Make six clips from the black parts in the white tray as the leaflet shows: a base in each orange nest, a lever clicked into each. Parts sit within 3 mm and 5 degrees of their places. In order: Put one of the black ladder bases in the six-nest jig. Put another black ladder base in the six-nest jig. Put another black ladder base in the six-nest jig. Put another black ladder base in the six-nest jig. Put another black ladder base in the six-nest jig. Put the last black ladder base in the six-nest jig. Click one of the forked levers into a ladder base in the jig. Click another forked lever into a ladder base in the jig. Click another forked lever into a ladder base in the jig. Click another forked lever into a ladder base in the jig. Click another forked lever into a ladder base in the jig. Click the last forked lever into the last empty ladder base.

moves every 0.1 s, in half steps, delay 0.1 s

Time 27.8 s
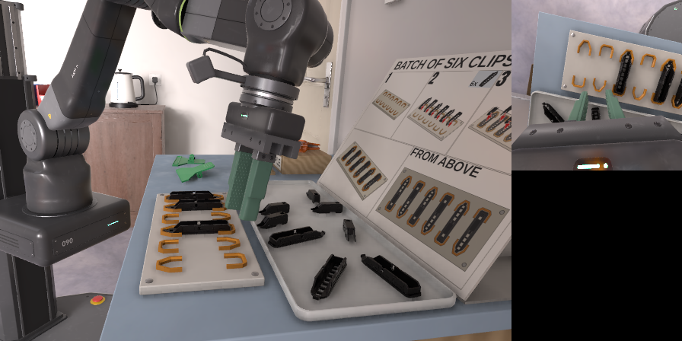C514 R500539356478597487449500586031e446457426

R581500442471446532500
R574506447471450526500
R561508456475456520500
R544508469480468514500
R529510481486480507500
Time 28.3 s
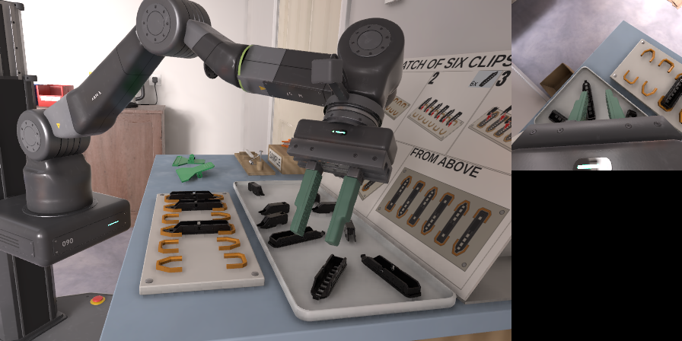C514 R519540342469582453416500555031e464477424

R513508489492490503500
hold
hold
hold
R500510500500498500500
R500520500
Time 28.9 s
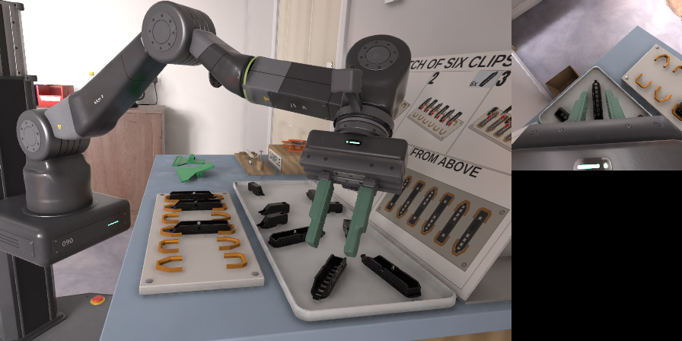C514 R522542340470579447413500549031e467481424

R500526500
R500526500
R498520501
R498510501
hold
